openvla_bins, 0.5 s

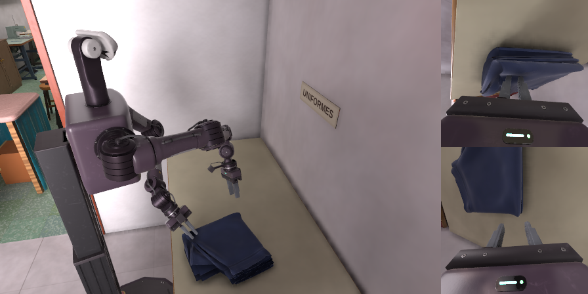R 63 213 1299, 18 96 23, -43 -13 89, 44. L -118 378 1229, 66 75 8, 67 -63 40, 14. Base. Camera 1033, -1 -86 -52

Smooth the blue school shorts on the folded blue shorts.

128 128 128 128 128 128 102 128 124 126 127 128 128 39 128 128 128
